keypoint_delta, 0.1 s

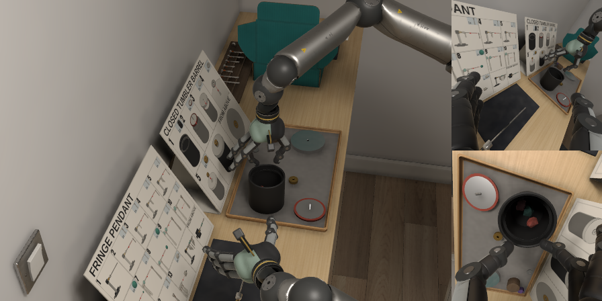R 75 1106 1297, -1 100 3, -99 0 -13, 37, tips 0 -28 145, 23 97 134, 0 27 147, -23 96 135. L 3 1006 915, -29 36 88, 86 -30 41, 126, tips 0 76 145, 23 -74 147, 0 -74 147, -23 -74 147. Base. Camera 1249, -2 64 77, 100 3 0

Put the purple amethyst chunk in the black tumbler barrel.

R502500527497498528501501486t500499500i500505496m500501500r500507495 L500500500499501500500501500 B500500500
